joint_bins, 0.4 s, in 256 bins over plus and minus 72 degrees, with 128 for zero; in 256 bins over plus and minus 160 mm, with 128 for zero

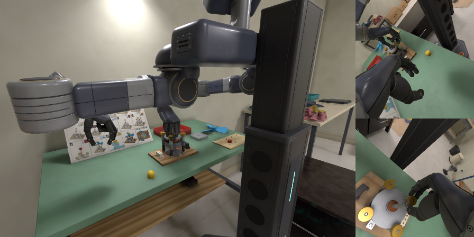R joints -8 82 -83 81 112 -95 -94, 281 102 115, 10 6 -99, -99 -5 -10, 21, tips 15 25 124, 25 61 126, 6 62 125, -10 40 66, -21 39 59. L joints 88 89 -86 89 125 -104 -104, 320 385 152, 1 0 -100, 35 94 0, 40, tips 15 -19 124, 24 -74 125, 7 -74 125, -10 -40 66, -22 -39 59. Torso joints 527. Base. Camera -312 503 388, 78 -58 -26, -60 -80 -2

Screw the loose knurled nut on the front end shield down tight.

148 127 125 153 114 164 199 6 129 142 124 126 123 126 128 121 125 128 128 125 128 128 125 128 128 128 128 128 128 128 106 128 128 128 128 128 128 128 128 128 128 128 128 128 128 128 128 128 128 128
